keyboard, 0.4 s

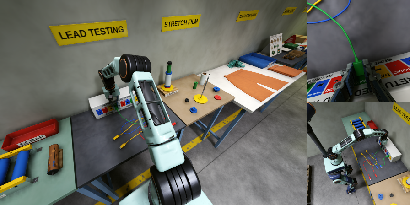R -286 610 609, -2 100 1, -86 -1 -50, 20. Base. Camera 682, 0 68 73, 100 0 0

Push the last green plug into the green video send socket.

> f1 z10
